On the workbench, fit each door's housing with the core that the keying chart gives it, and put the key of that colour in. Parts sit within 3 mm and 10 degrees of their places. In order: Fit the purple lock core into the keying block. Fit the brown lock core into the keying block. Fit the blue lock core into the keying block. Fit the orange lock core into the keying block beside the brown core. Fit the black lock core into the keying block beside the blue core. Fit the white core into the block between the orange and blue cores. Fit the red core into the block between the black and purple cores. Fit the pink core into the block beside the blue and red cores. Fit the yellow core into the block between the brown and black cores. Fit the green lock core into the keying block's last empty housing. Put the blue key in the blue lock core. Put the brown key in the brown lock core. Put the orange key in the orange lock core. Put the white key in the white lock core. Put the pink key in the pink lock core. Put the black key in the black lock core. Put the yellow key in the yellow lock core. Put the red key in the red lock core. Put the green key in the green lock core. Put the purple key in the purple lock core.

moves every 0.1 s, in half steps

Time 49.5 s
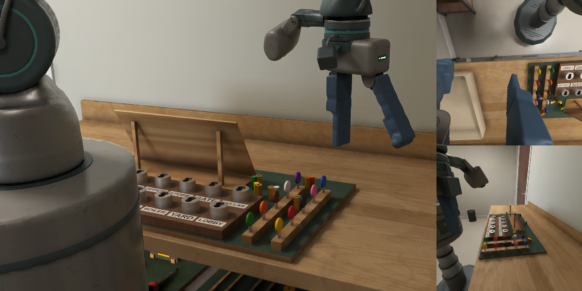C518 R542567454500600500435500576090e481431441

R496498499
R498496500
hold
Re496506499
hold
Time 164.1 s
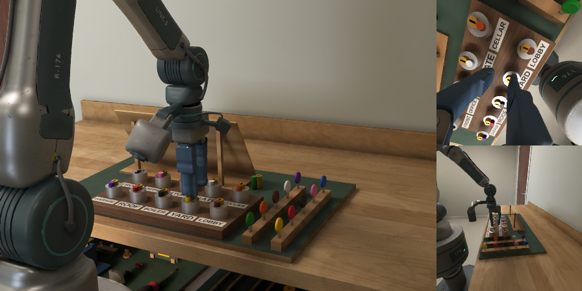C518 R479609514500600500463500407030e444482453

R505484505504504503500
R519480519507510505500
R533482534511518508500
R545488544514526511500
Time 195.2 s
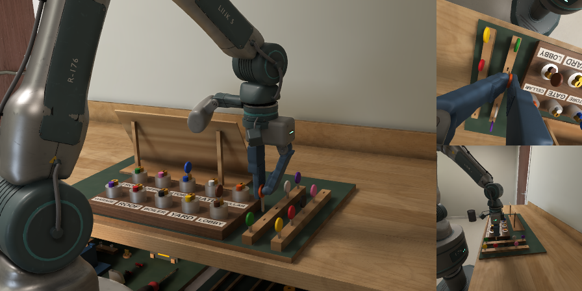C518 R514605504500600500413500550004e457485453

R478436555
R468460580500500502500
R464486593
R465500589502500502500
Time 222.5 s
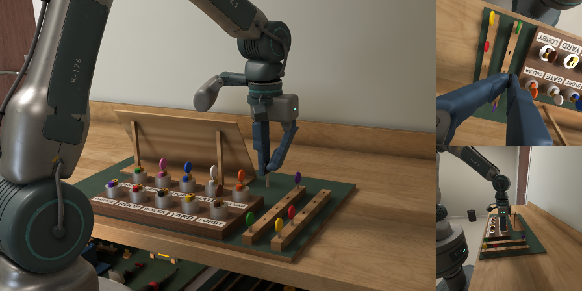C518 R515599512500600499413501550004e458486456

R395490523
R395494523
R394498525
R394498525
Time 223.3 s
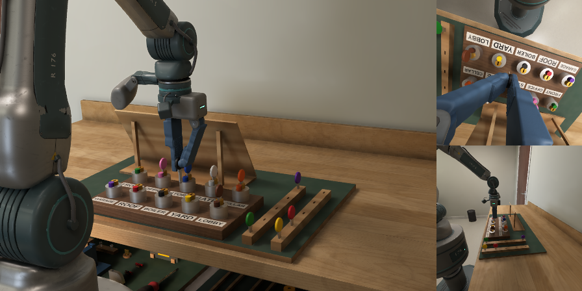C518 R472599522499600500413500550004e440482451

R439510514
R464510508
R484508501
hold
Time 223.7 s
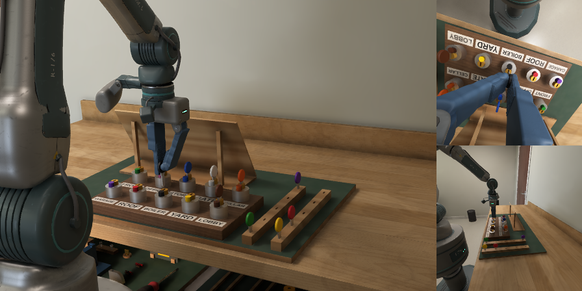C518 R465601524498600500413499550004e439482452

hold
hold
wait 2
R502496498
hold
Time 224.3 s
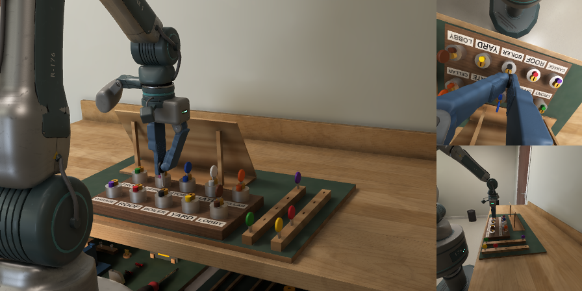C518 R465601524498600500413498550004e439482452

R501498496
hold
hold
R498500498
R498504498
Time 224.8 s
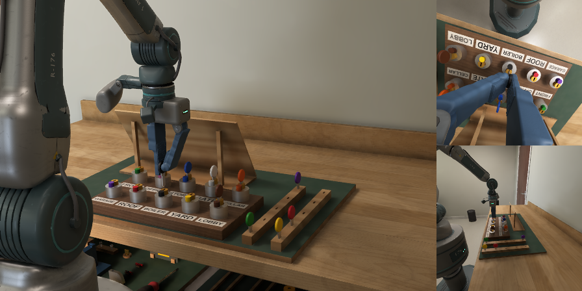C518 R465601524498600500413498550004e439482452

R500510498
R500510498
R500506498
hold
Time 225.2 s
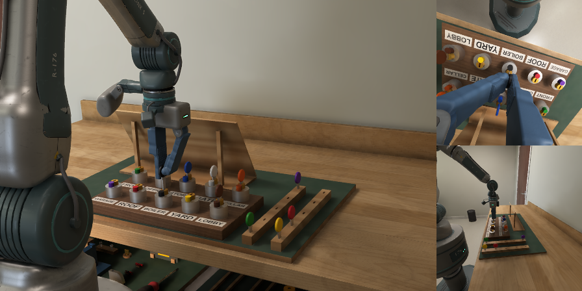C518 R465603524498600500413498550004e439482453

hold
R499510496
R499524496
R498530498
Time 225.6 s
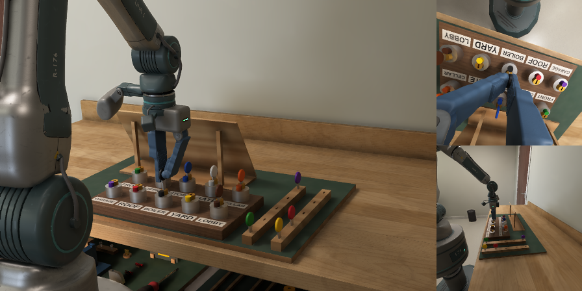C518 R465606524498600500413498550004e440482454

R498526498
R499516496
hold
hold
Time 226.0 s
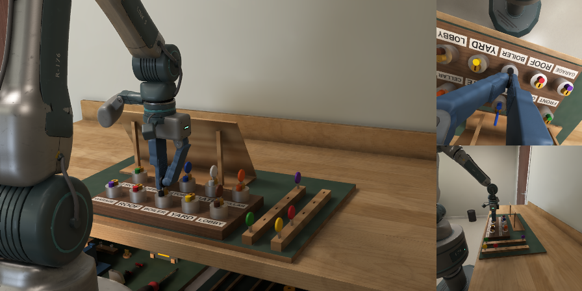C518 R465609524498600500413498550004e440483456

R498504498500500500512
hold
hold
hold
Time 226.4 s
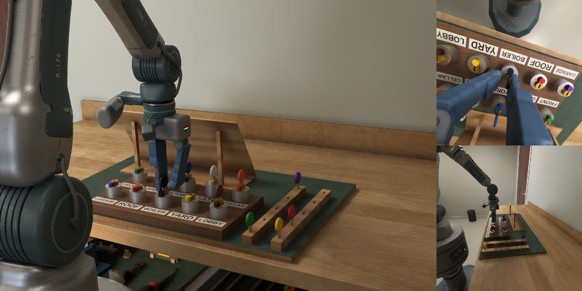C518 R465609524498600500413499550018e441483457

R500500498
hold
R498498498
R496496499
R496484501
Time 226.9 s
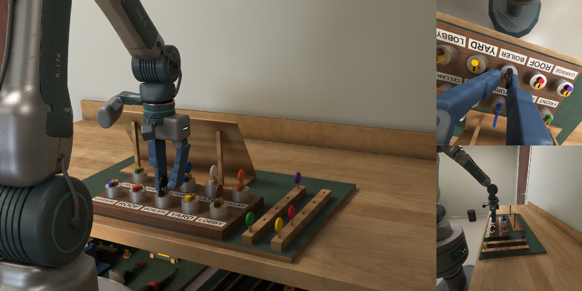C518 R465609524498600500413499550018e440483457

R498466500
R500452498
R503448494
R517460485
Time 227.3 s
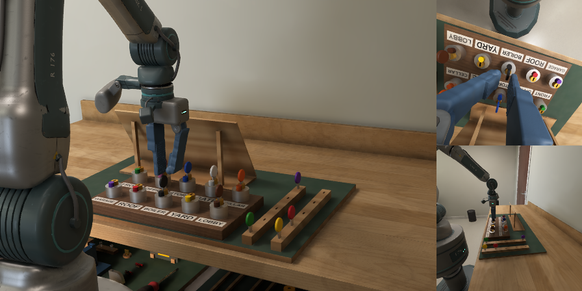C518 R465600524498600500413499550018e438481451

R538478470
R561492452
R577498438
R587498432
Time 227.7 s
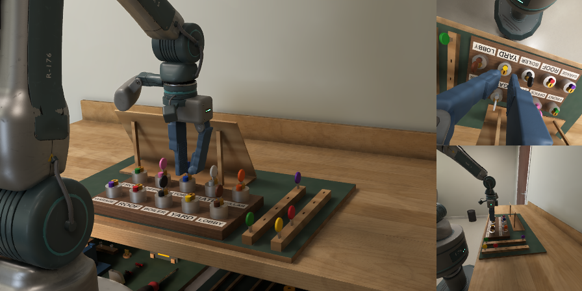C518 R479598513498600501413498550018e440481447

R589498430
R589498428498500498500
R589498428499500496500
R589498430
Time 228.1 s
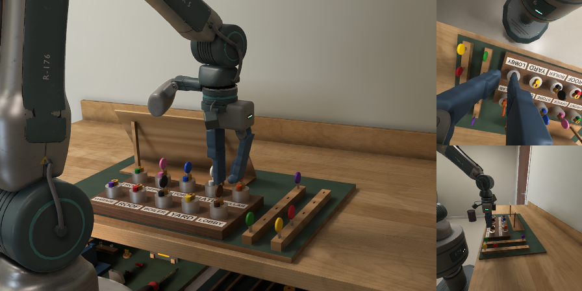C518 R498598499498600501413498550018e443480443

R589498430
R584500433
R579500438
R563506450
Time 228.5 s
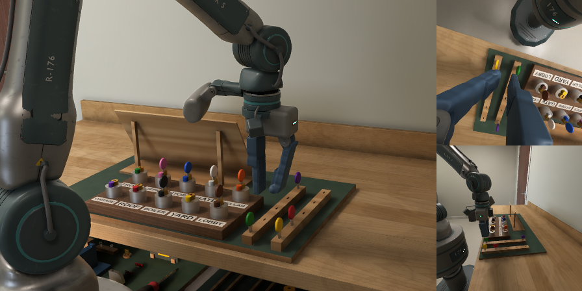C518 R515599486498600501413498550018e449481442

R542516467
R521528483
R505532493
R498526498498500498500
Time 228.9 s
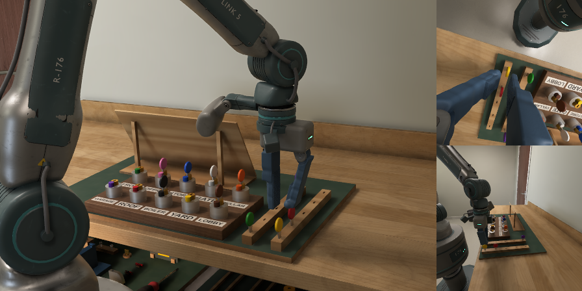C518 R519605482499600500413499550018e454483444

R498512500
hold
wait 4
R496498499
hold
